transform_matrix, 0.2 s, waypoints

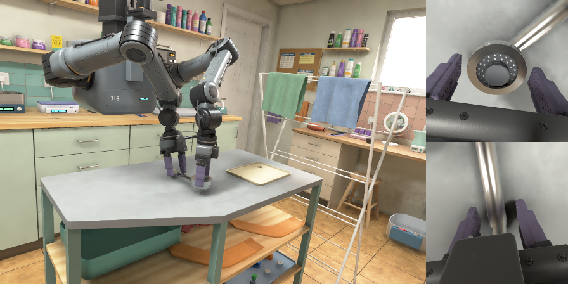R 343 46 21, 34 -3 -94, -8 -100 0, 52. L 486 34 45, 0 0 -100, -53 85 0, 92. Base. Camera 1055 -629 380, -62 75 -23, 76 65 10
right matrix: 0.936 -0.082 0.343 0.343 -0.078 -0.997 -0.028 0.046 0.344 -0.001 -0.939 0.021; gripper: 0.052
left matrix: -0.851 -0.526 -0.002 0.486 -0.526 0.851 0.000 0.034 0.001 0.001 -1.000 0.045; gripper: 0.092
base: 0.000 0.000 0.000

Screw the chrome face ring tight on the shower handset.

right matrix: 0.936 -0.084 0.342 0.342 -0.079 -0.997 -0.027 0.046 0.343 -0.002 -0.939 0.041
left matrix: -0.851 -0.526 0.007 0.484 -0.526 0.851 -0.008 0.034 -0.002 -0.011 -1.000 0.064
